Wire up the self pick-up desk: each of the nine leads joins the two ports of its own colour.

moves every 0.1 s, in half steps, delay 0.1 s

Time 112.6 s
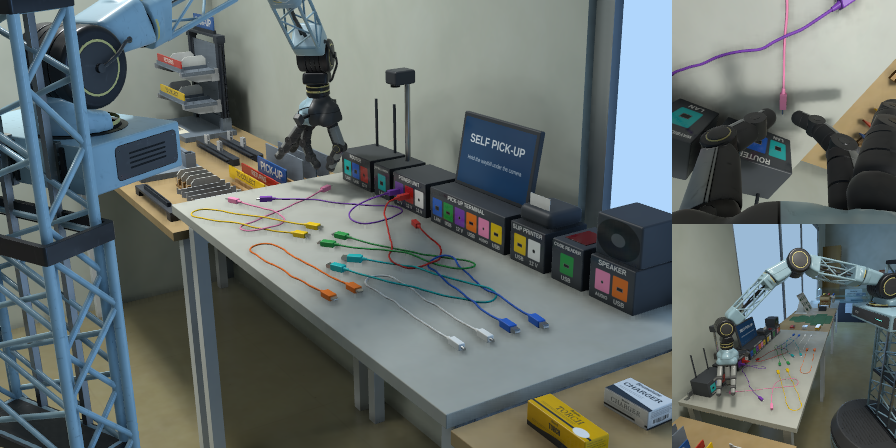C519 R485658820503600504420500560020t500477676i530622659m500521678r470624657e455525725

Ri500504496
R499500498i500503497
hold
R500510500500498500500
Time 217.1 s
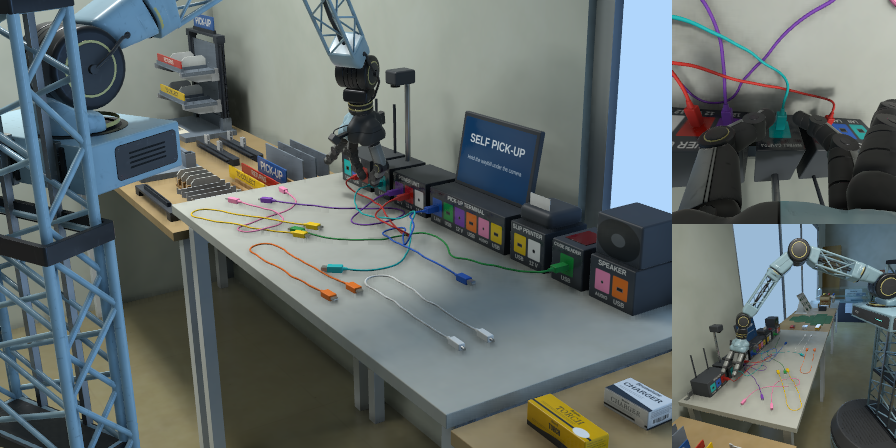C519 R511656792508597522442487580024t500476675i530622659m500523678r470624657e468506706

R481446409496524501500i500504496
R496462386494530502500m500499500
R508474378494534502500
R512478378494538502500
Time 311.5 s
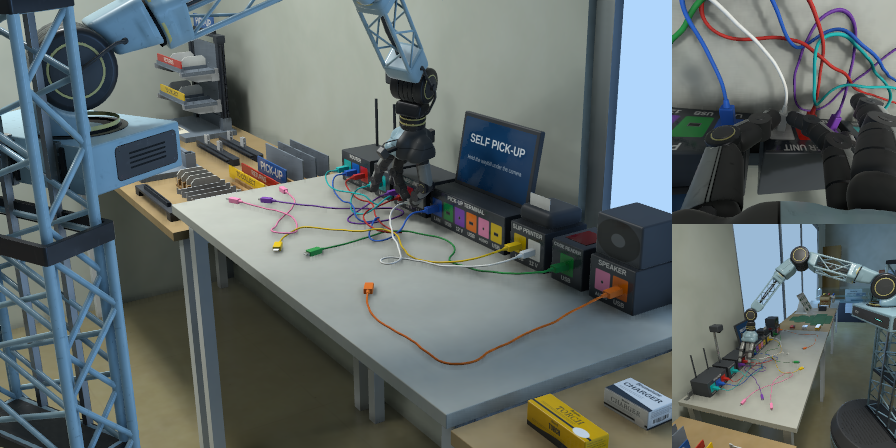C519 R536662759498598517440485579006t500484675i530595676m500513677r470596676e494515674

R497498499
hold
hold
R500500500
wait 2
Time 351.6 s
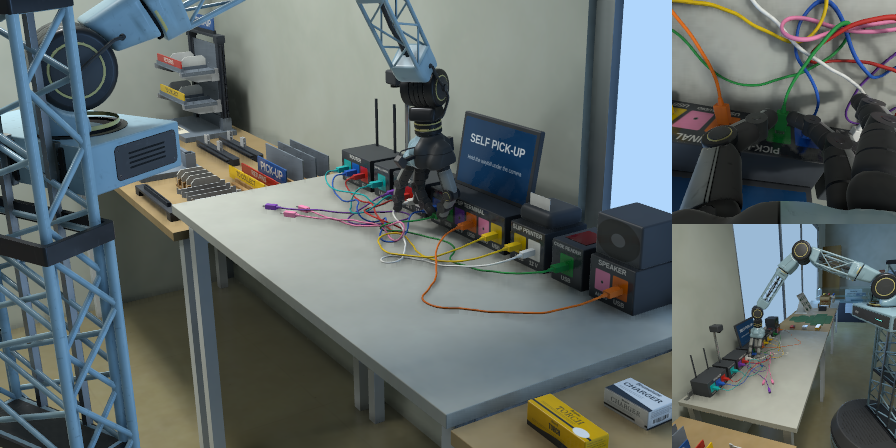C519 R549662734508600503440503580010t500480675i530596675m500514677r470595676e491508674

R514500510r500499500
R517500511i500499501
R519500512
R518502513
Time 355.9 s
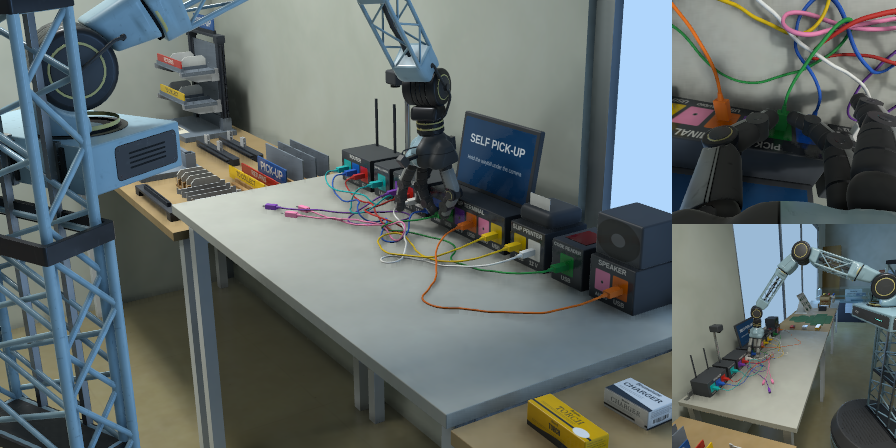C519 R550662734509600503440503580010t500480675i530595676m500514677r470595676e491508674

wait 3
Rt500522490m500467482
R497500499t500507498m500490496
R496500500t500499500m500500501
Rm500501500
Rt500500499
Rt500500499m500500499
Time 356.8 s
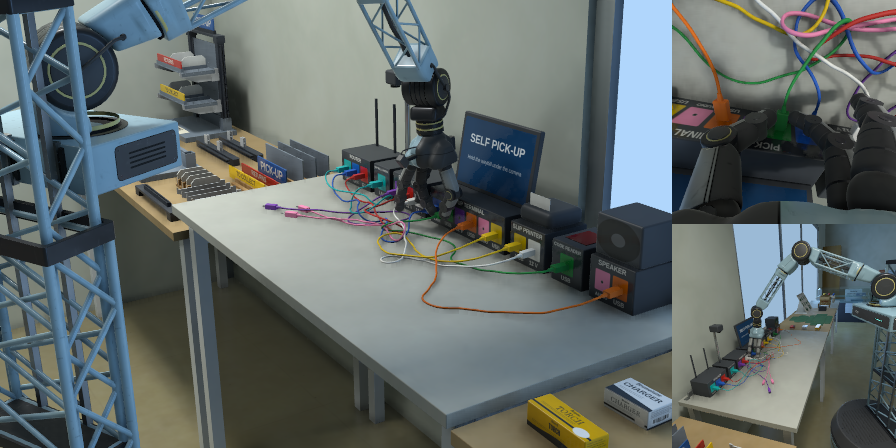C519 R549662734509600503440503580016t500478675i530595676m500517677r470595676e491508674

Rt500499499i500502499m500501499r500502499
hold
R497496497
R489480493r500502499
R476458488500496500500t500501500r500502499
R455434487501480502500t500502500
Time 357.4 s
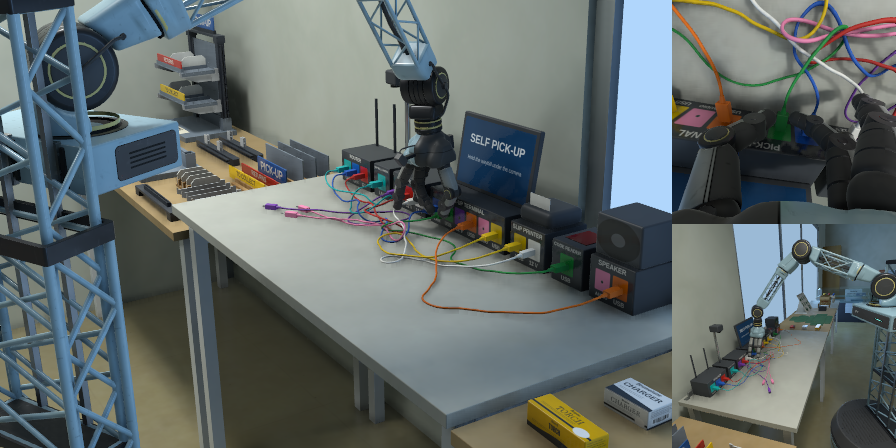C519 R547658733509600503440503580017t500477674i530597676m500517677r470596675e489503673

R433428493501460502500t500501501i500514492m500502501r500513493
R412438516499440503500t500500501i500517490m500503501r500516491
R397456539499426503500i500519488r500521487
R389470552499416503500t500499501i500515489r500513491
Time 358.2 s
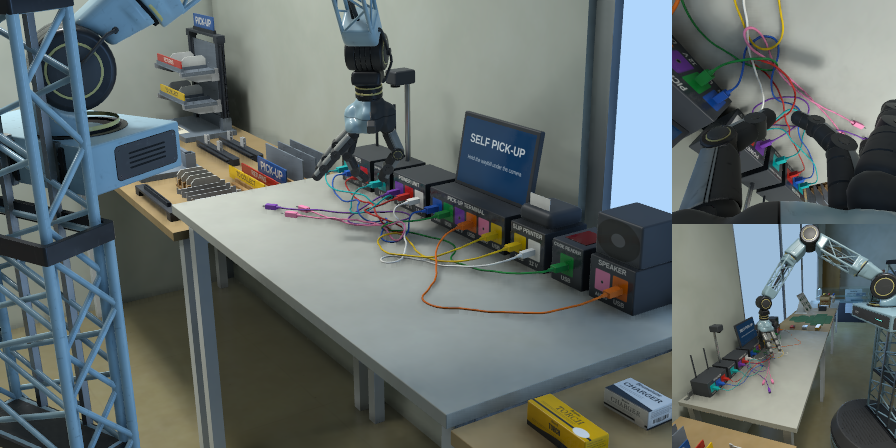C519 R509643747501600507400502490020t500477676i530624658m500520678r470623659e484489666

R399502550499410503500r500502498
R398508553499410503500
R394514554498410501500i500502498
R391522556498414501500
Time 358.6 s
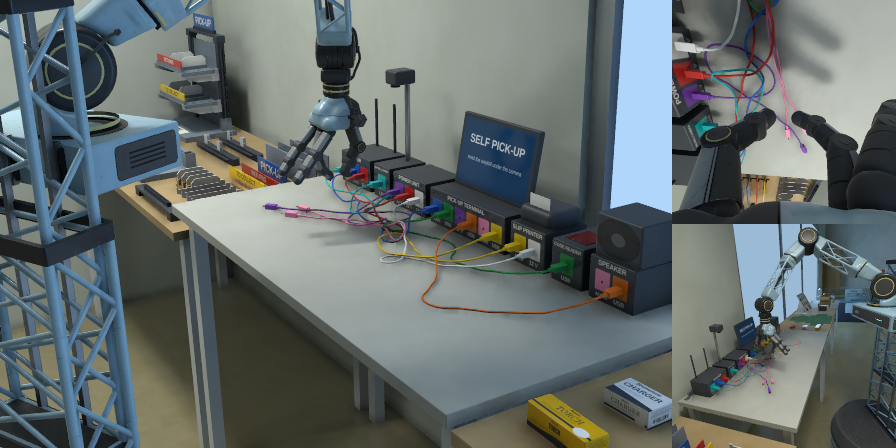C519 R489644757496600505426501433020t500477676i530623659m500520678r470625657e485495671

R394530554498422501500
R411542546500438500500
R432550534500454500500e502550546
R458552520501472502500e506548534
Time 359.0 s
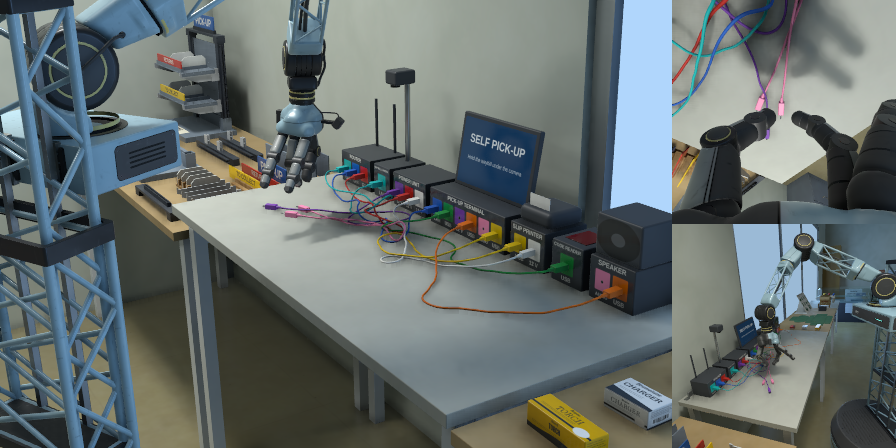C519 R470652767495600502464500407020t500477676i530623659m500521678r470625656e485503682

R482546509501484502500e508538521
R496528501e504520511
R500510500e503510503
hold
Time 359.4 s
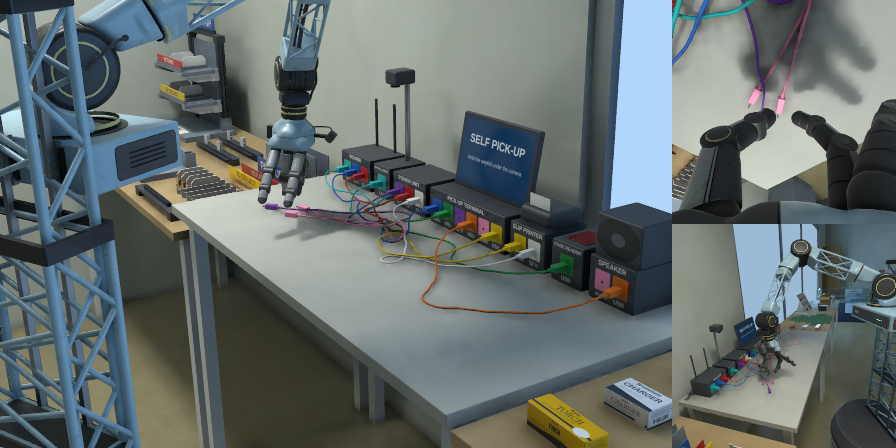C519 R468658768494600501471500404020t500477676i530623659m500521678r470625657e486509685

hold
R500502500
R502510499
R502522499500498500500
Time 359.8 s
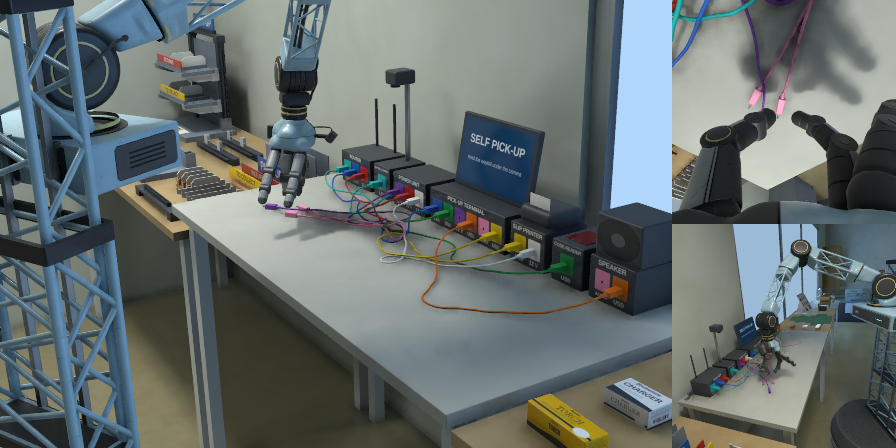C519 R468659768494600502470500404020t500477676i530623659m500521678r470625657e486509685

R504530499
R502532499
R502530499
R499528498
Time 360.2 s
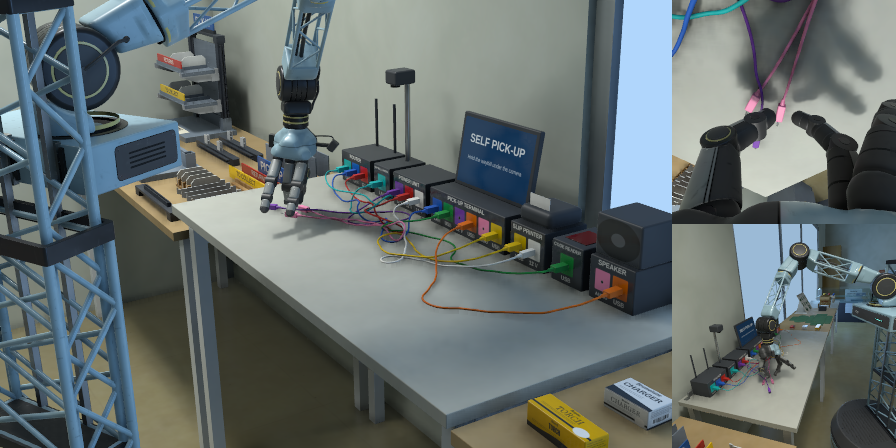C519 R469665768494600501471500404020t500477676i530623659m500521678r470625657e487514687

R497524493
R495518487
R497514486
R497514493
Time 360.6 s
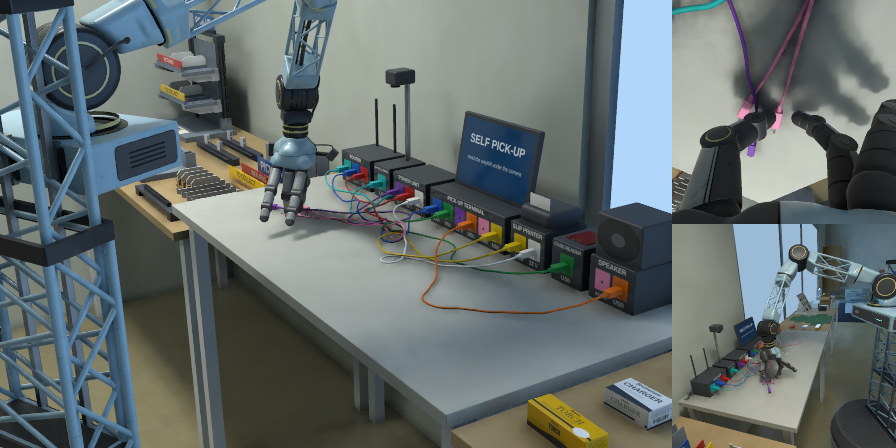C519 R468669766494600502471500404021t500477676i530623659m500521678r470625657e487515688

R499512498
hold
R499510496
hold
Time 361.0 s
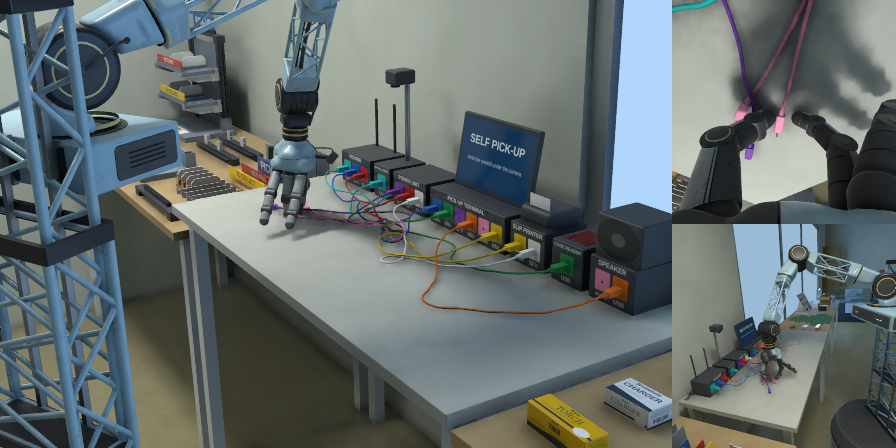C519 R468670766494600502471500404020t500477676i530623659m500521678r470625657e487516688

hold
R497504503
R496504506
R496504506
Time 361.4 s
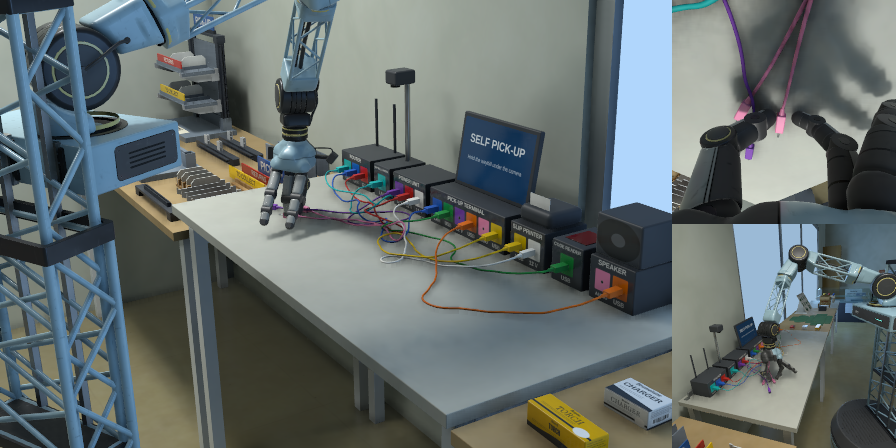C519 R468670766494600502471500404019t500478675i530623659m500521678r470625657e486516689

R497504503500498500500
Rt500498501
Rt500497501
R498502501m500500501
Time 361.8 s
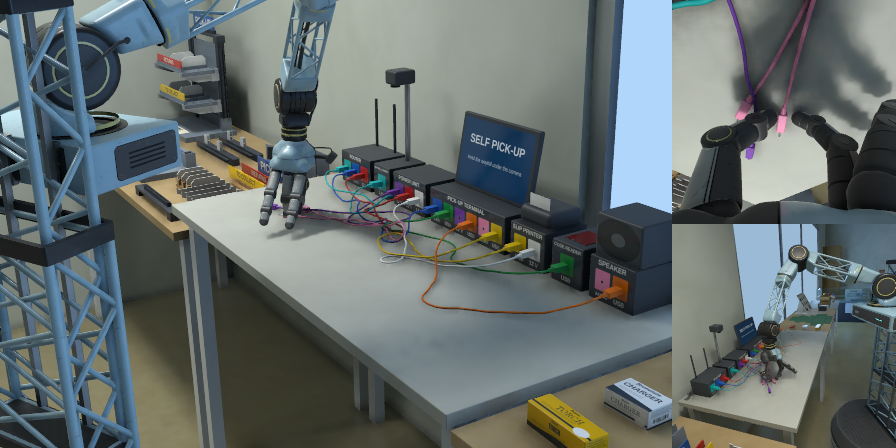C519 R468671767495600502472501404019t500478675i530623659m500520678r470625657e486516689

Rt500502501i500502498m500498501
Rt500504501m500496501
Rm500495500
Rt500505500m500494500
Rt500506500m500494500
Rt500503500m500498500
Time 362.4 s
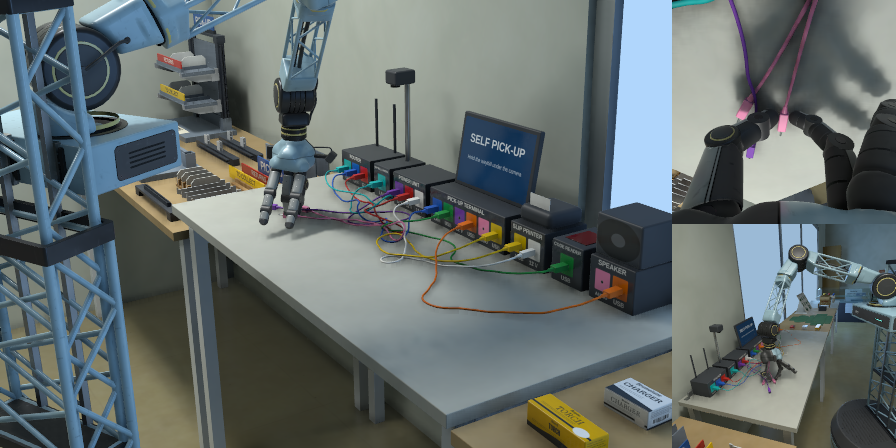C519 R467670767495600502472501404011t500481676i530622660m500516678r470625657e486516689

Rt500506497i500501499m500491496r500497502
Rt500512494i500498502m500481491r500494505
Rt500517492i500494505m500474487r500493506
R499504498i500492506r500492506
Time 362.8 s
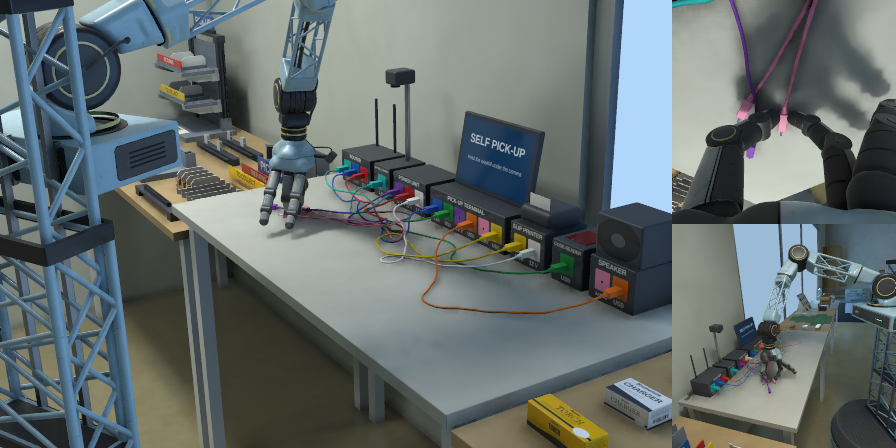C519 R467670767495600502472501404007t500483676i530620661m500514678r470621659e486516689

R499500498t500517493i500491507r500492506
R499492498i500493505r500492506
R499482498i500493505r500492505
R500472500t500516493i500496503r500492505
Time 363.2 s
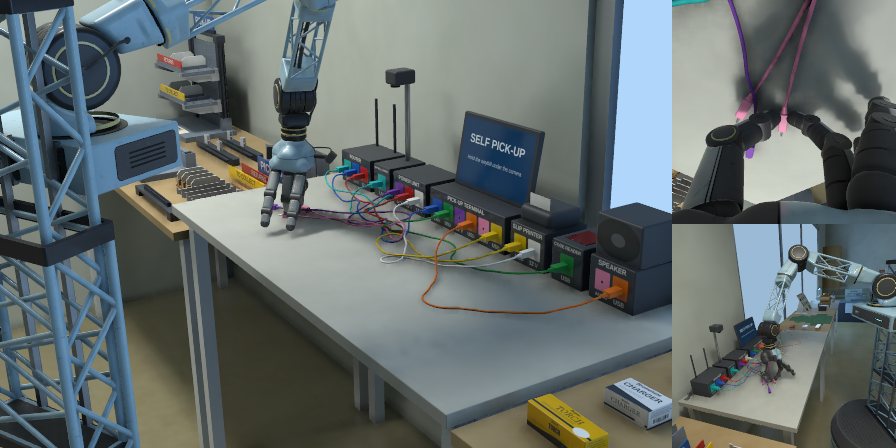C519 R467670767495600502472501404007t500484675i530611668m500514678r470612667e486515689

R500464500i500497502r500492505
R501456502i500499500r500492505
R500452500r500492504
R500454500r500491504
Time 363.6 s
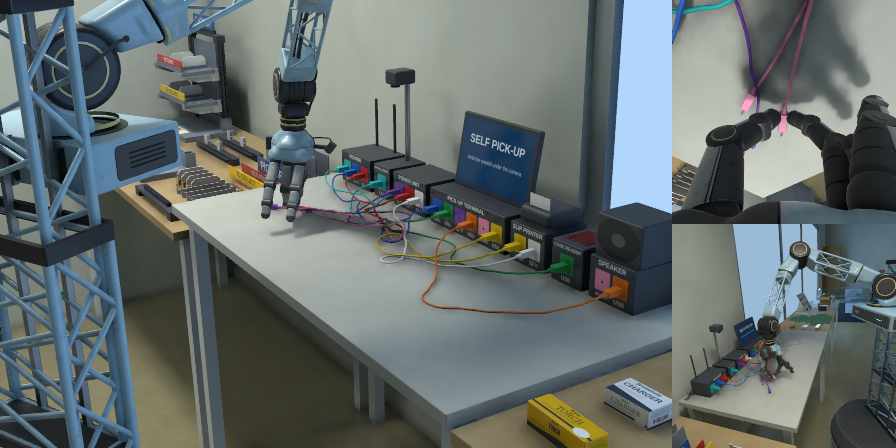C519 R467662767495600502472501404007t500484675i530605672m500514678r470602672e485509686

R500468500
hold
hold
R500500500
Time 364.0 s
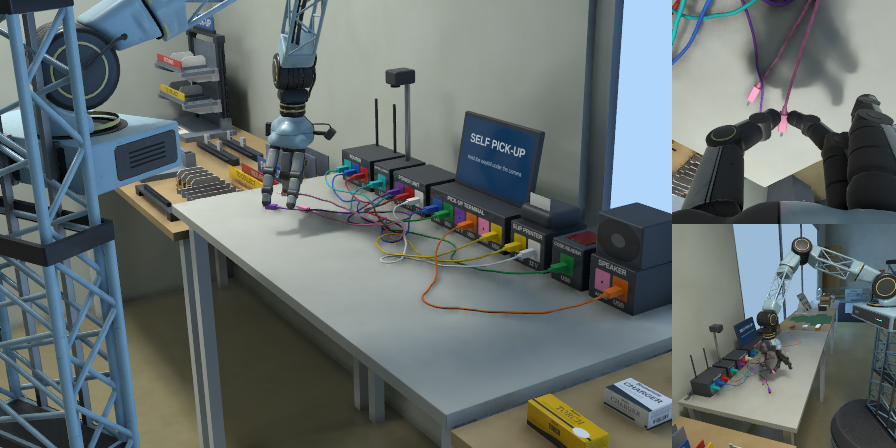C519 R467657767495600502472500404007t500484675i530602674m500514678r470595675e485506684

hold
hold
hold
R512472487500508500500e504482477
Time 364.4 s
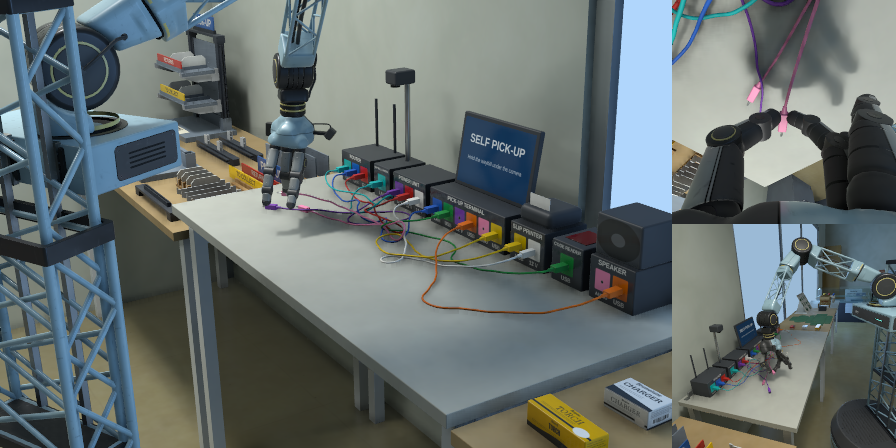C519 R467657767494600502472500404007t500484675i530602674m500514678r470595676e485506684

R528444472500518500500
R548420457500532500500
R561416445500542500500
R569418440498550501500
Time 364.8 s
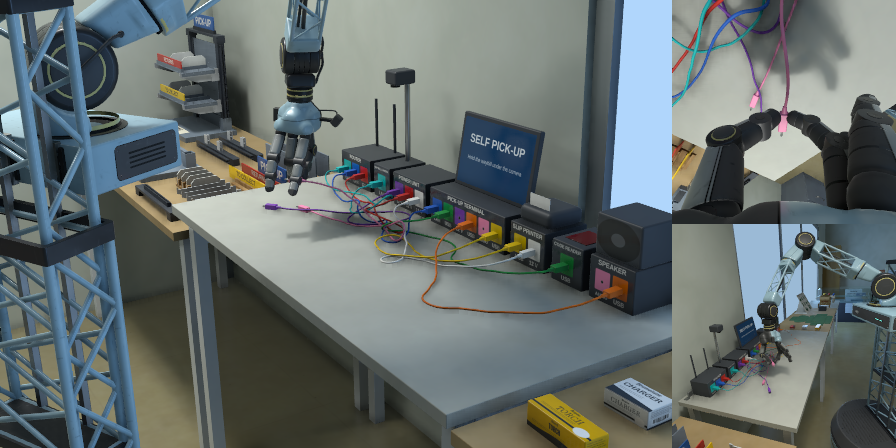C519 R476643759495600503454501411007t500484675i530601674m500514678r470595676e484495673

R574422434499556503500
R576432429501562502500
R582442427500566500500
R584454422498568501500
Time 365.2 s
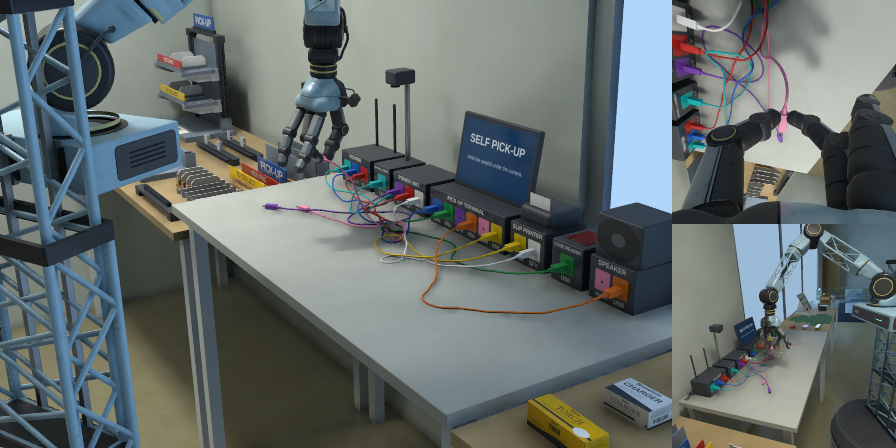C519 R489630747496600505425501434007t500484675i530601674m500514678r470595676e482484661

R590468420498570501500
R591484417500572500500
R593496416500574500500
R591510417500574500500
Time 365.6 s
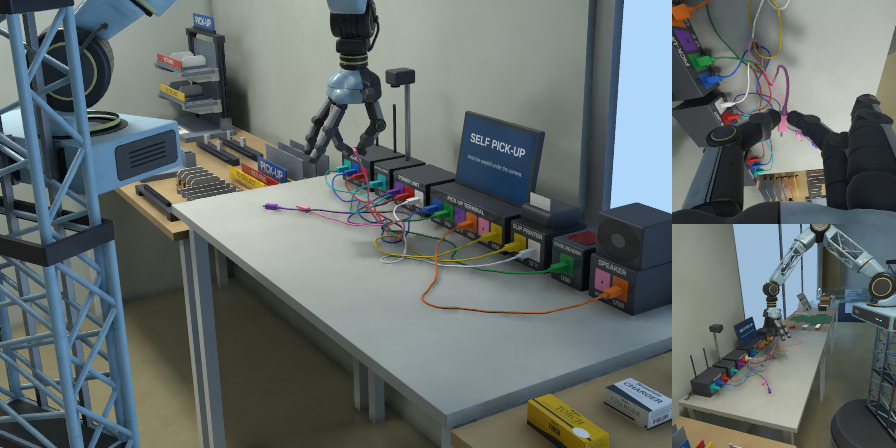C519 R509624728499600507401500485007t500484675i530601674m500514678r470595676e478474647

R591520419500572500500
R588536420500570500500
R585548424500568500500e522522490
R580562428499566498500e527532498
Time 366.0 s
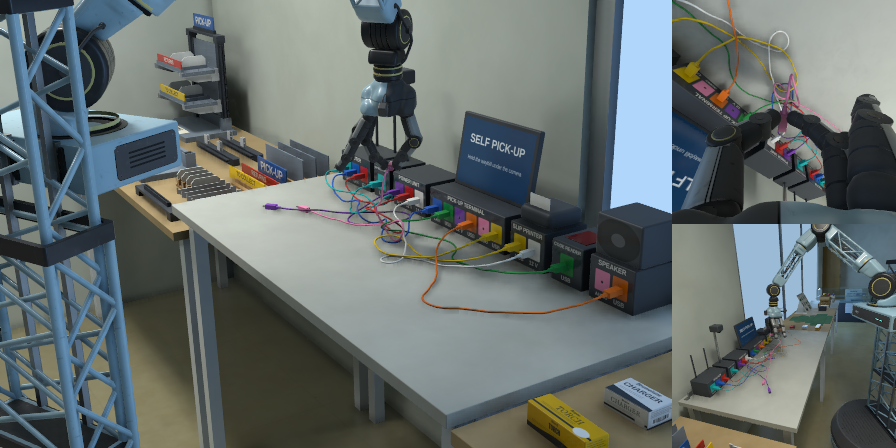C519 R527631712502600507406499535007t500484675i530601674m500514678r470595676e481477643

R575570431499562498500e530540506
R571578439499556498500e535548513
R571582446499552498500e538556516
R571586461499544498500e543566523
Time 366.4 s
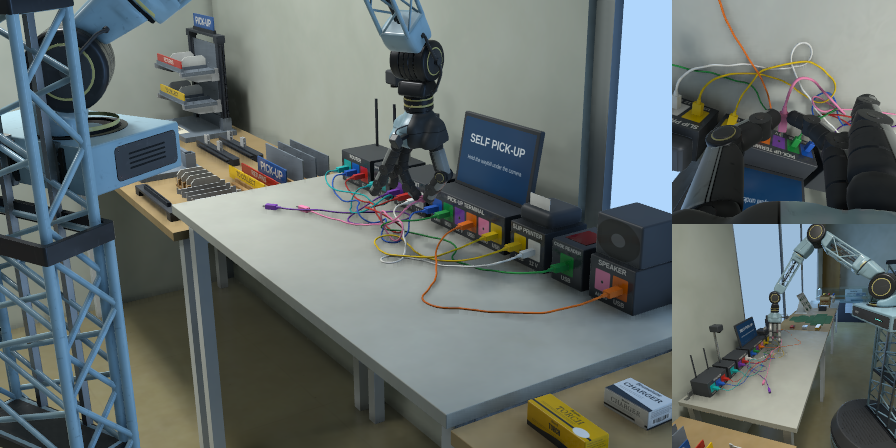C519 R542646699504600506428499570007t500484675i530601674m500514678r470595676e488486644

R565584480499534498500e541572525
R557570504499518498500e536570527
R550552520e529562526
R541528525e520544518
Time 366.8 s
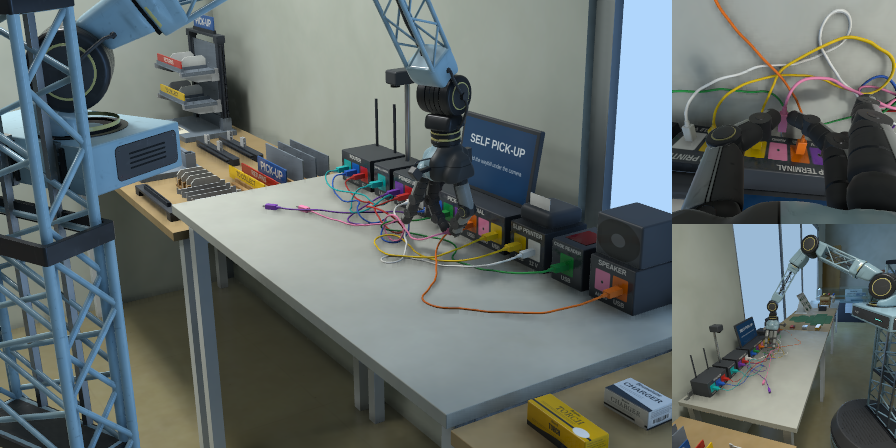C519 R554661698505600504440500580007t500484675i530601674m500514678r470595676e496501648

R531512520e513528512
R516504513e505512507
R505500507e501504504
Re498500501
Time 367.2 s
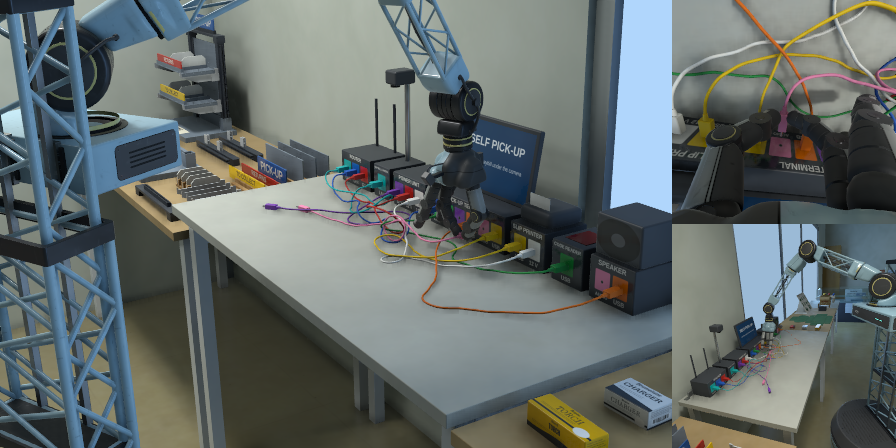C519 R559662701506600504440500580007t500484675i530601674m500514678r470595676e498505650

R500498500
hold
hold
R506498504
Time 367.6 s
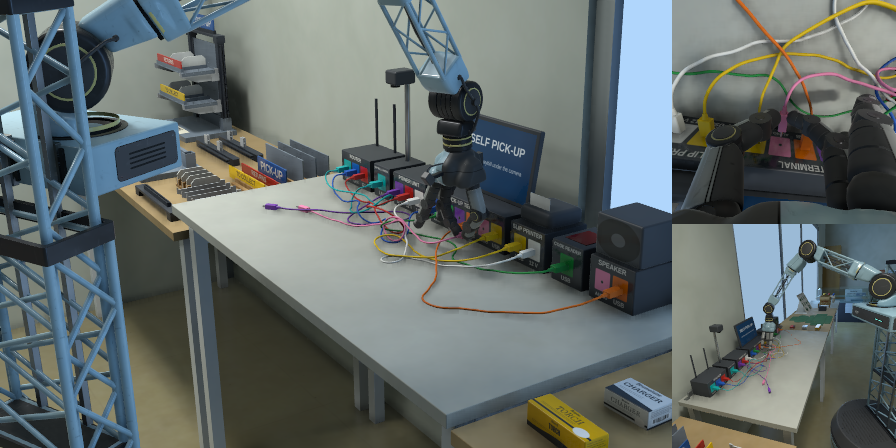C519 R559662701506600504440500580007t500484675i530601674m500514678r470595676e498504650

R512498508
R515498511
R515500511
R514500508
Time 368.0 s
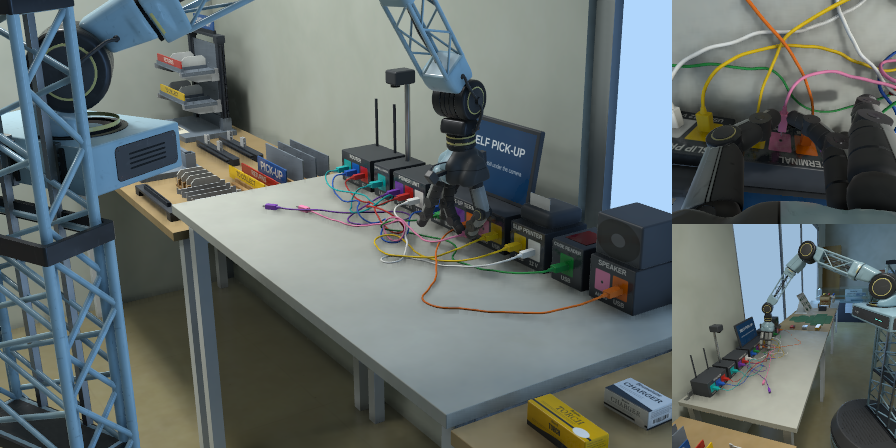C519 R561662703506600504440500580007t500484675i530601674m500514678r470595676e499506650

R513500506
R510500505
R511498507
hold
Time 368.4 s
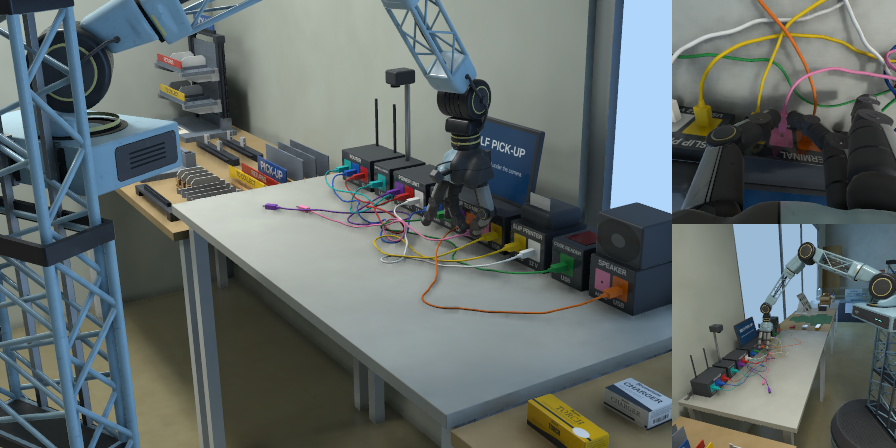C519 R564662704506600504440500580007t500484675i530601674m500514678r470595676e499508651

hold
hold
R501500504t500524488i500507495m500464479r500501500
R503500507t500529484m500456471
R505500509t500530484i500507496
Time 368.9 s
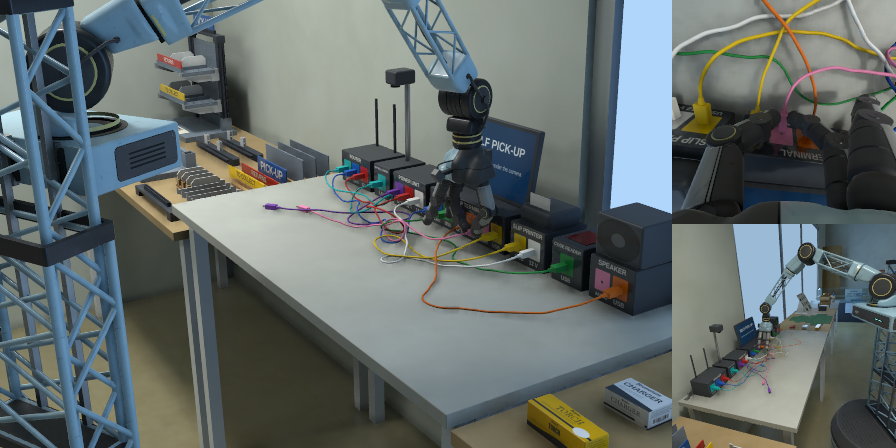C519 R564662704506600504440500580006t500484675i530602674m500513677r470596676e499508651

R509500507m500456471r500499501
R512500508
R514500510502500499500
R517500511
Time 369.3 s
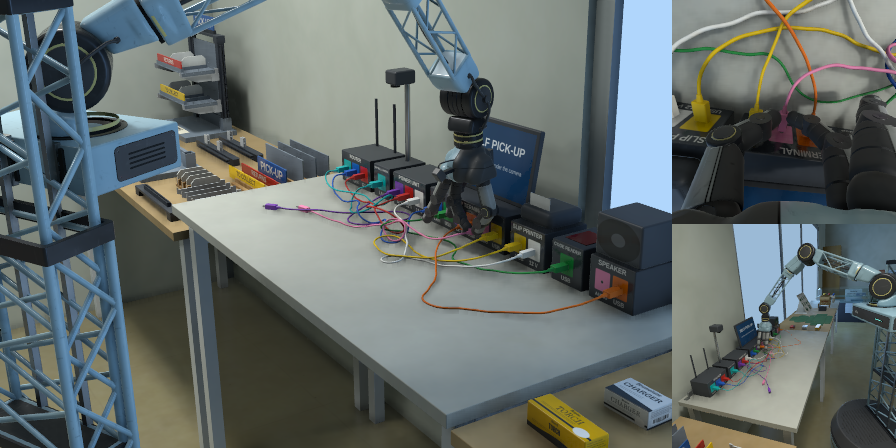C519 R565662705505600504440500580006t500484675i530606671m500513677r470595676e500510652

R517500511
hold
hold
R508498504
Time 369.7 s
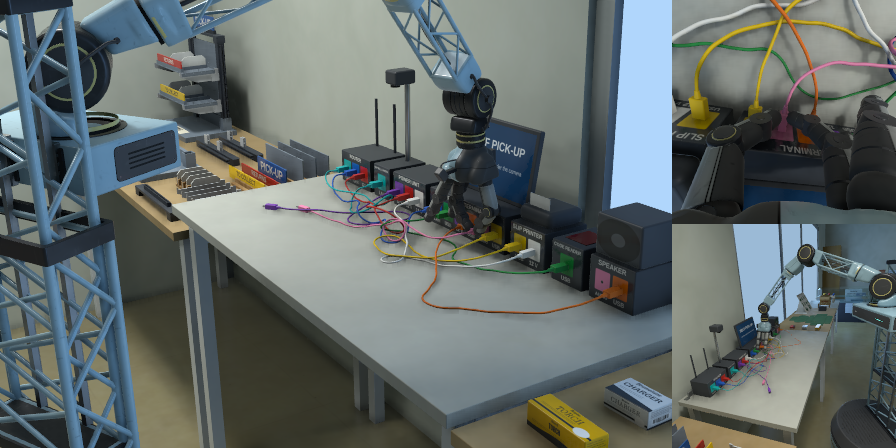C519 R566662706505600504440500580006t500485675i530607671m500514677r470595676e500510652

R503498501
R497498499
R495498498
R495500498
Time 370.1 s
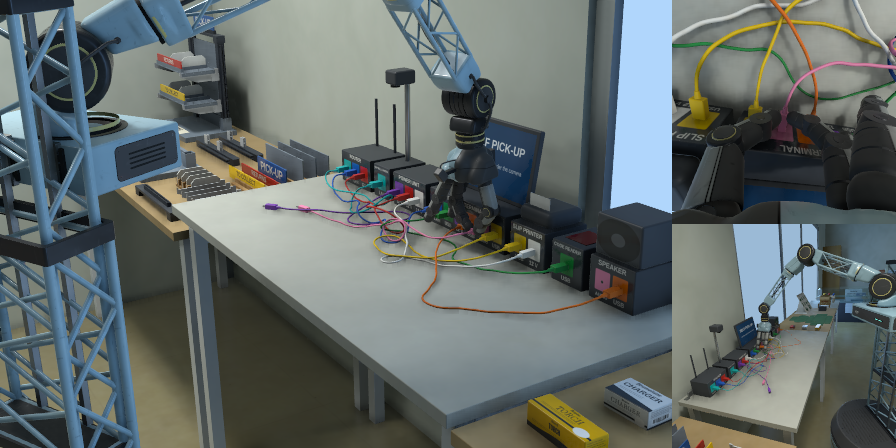C519 R565662706506600505440500580006t500484675i530607671m500513677r470595676e500509651

hold
hold
R500498500500500500500
hold
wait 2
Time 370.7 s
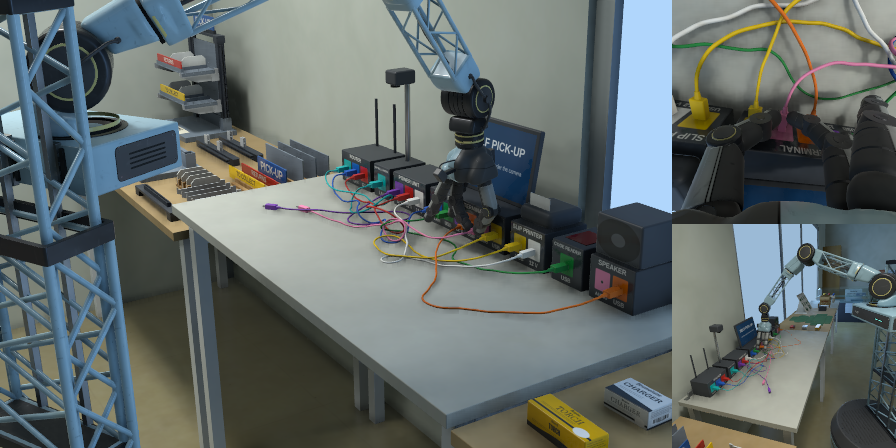C519 R566662706506600505441500580006t500484675i530607671m500513677r470595676e500509652

R500500500
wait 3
Rt500522490i500501499m500467482
R497500499t500507497i500501500m500489496
R495500498t500499500m500500501
R495500498i500501499m500501500
hold
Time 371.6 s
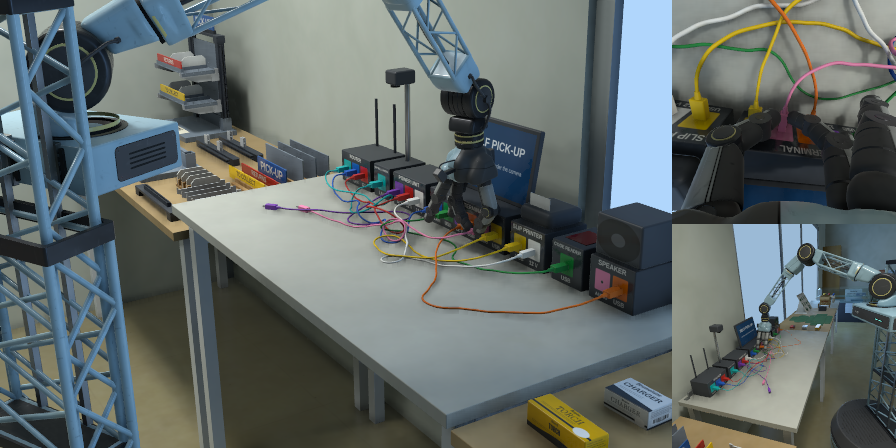C519 R565662706506600505440500580009t500483675i530606671m500515678r470595676e499509651

Rt500500499i500499501m500500499
Rt500497500i500498502m500502499
Rt500495500i500499501m500503499
Ri500501500m500503499
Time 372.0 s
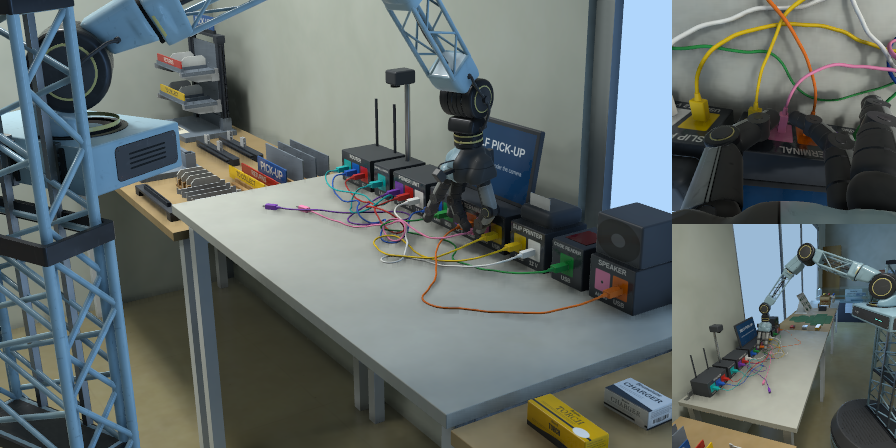C519 R565662705506600505440500580013t500481675i530606672m500517678r470595676e499509651

Rt500498500i500506496r500507497
R497494499i500506496m500501500r500508496
R489476493r500507496
R475456490500496500500i500506495m500501501r500510494
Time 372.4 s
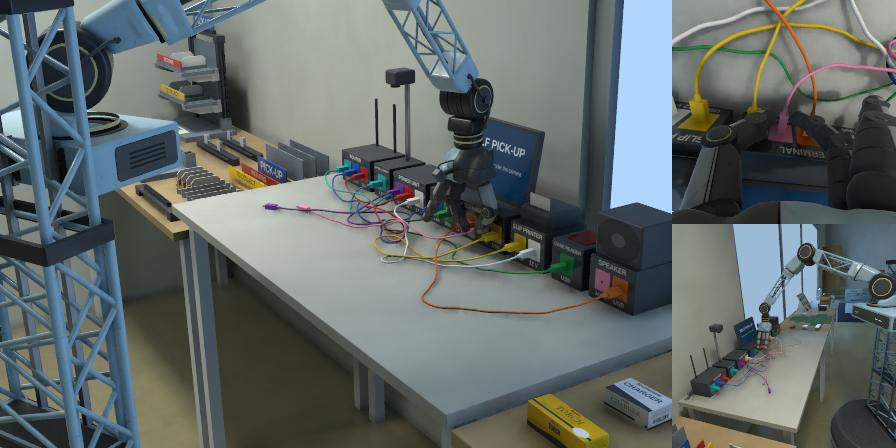C519 R565661705506600505440500580018t500479675i530610669m500519677r470601674e499507651

R450438493500486500500i500507495r500515490
R430432507499474503500t500499501r500516489
R411444537499462503500r500514490
R402462562498454501500i500510491r500510493
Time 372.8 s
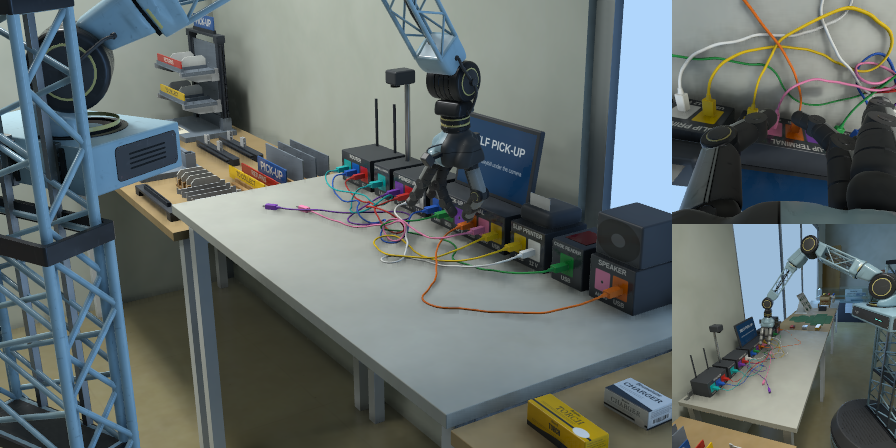C519 R554649705505600505431500572019t500478676i530615666m500520678r470616664e492494648

R397476579498446501500t500499500r500506495
R398480581498442501500i500509492
R397484579501438502500i500507494r500502498
R398486581501434502500r500503497
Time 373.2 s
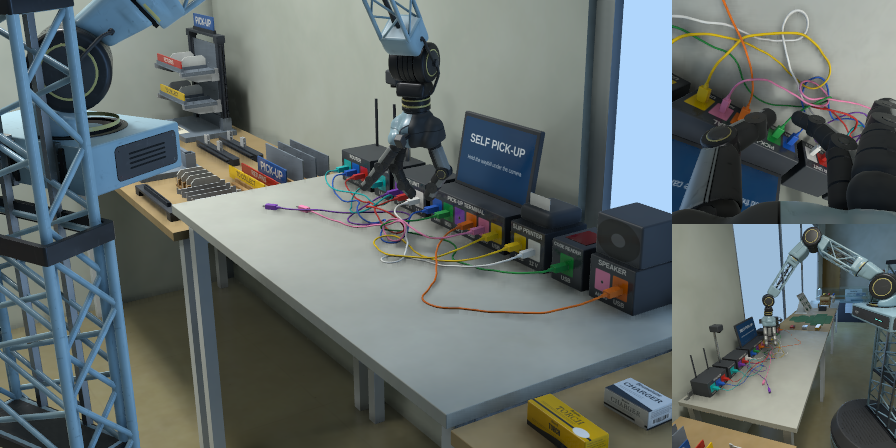C519 R533644720503600506409501541020t500477676i530619662m500520678r470622659e487488654

R400490580501432502500i500505496
R399494583499430503500
R398498581498430501500
R398500581500428500500r500504496
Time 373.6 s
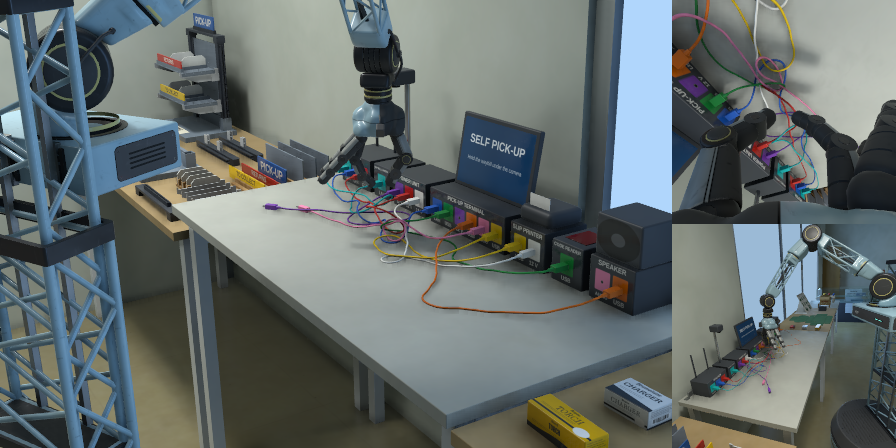C519 R513643737500600506400500494020t500477676i530624657m500520678r470622659e485488661

R398502581500428500500
R400502580501430502500
R399506583501432502500
R399508583500434500500
